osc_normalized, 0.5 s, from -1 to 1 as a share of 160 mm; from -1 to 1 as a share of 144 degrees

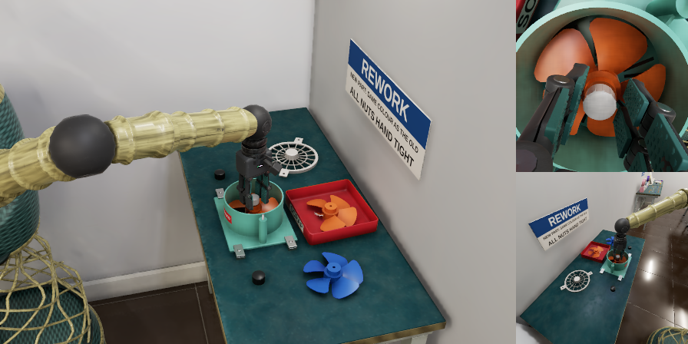R 744 -372 82, 0 0 -100, -97 -23 0, 37. Camera 319 -1510 1025, 29 76 -58, 93 -36 0

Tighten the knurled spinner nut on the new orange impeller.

[-0.001, -0.001, -0.003, -0.001, -0.001, 0.374, 0.33]
